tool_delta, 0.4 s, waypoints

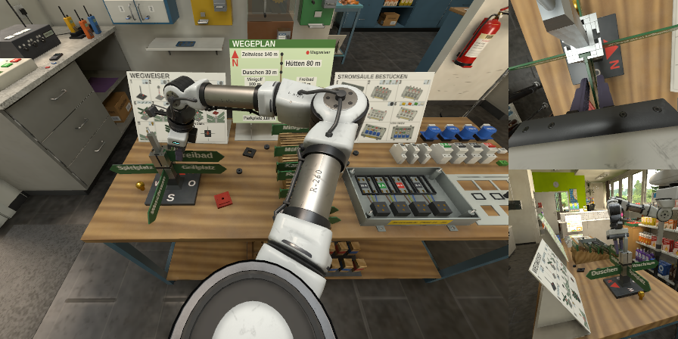R -242 467 461, -29 96 0, 0 0 100, 15. Base. Camera 1462, 0 76 65, 100 0 0

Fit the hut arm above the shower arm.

R476489443500500499500
